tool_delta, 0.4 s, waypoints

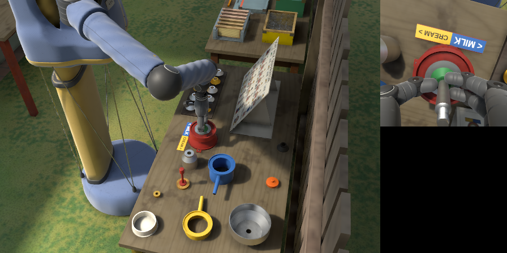R 2 1417 1426, -1 100 0, 10 0 100, 14, tips 0 -22 159, 15 10 157, -15 20 160. Base. Camera 1507, -3 71 71, 100 4 0

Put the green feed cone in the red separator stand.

R500500504500500500486t500502499i500500500m500496498 B500500500
